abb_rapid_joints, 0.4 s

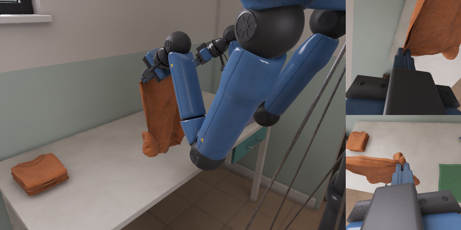R joints -3 16 138 11 -105 -6, 554 -147 1241, 73 23 -64, 30 -95 0, 3. L joints -18 16 136 -8 -101 -70, 557 91 1241, 78 -12 -62, -63 -17 -76, 3. Torso joints 790. Base. Camera -114 675 1484, 62 -68 -40, -73 -68 2
T_ROB_R: MoveAbsJ [-3.2,16.1,138.0,11.1,-104.6,-6.3], vmax, fine, tool0;
T_ROB_R: g_MoveTo 3.2;
T_ROB_L: MoveAbsJ [-18.3,16.2,136.2,-7.8,-101.0,-70.5], vmax, fine, tool0;
T_ROB_L: g_MoveTo 2.7;
Set_torso [790.3];
Set_base [0.0,0.0,0.0];

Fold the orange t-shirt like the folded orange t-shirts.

T_ROB_R: MoveAbsJ [-3.3,16.3,137.5,11.0,-104.3,-6.4], vmax, fine, tool0;
T_ROB_R: g_MoveTo 0.0;
T_ROB_L: MoveAbsJ [-18.1,16.3,135.7,-7.7,-100.7,-70.6], vmax, fine, tool0;
T_ROB_L: g_MoveTo 0.0;
Set_base [-0.9,0.0,0.0];
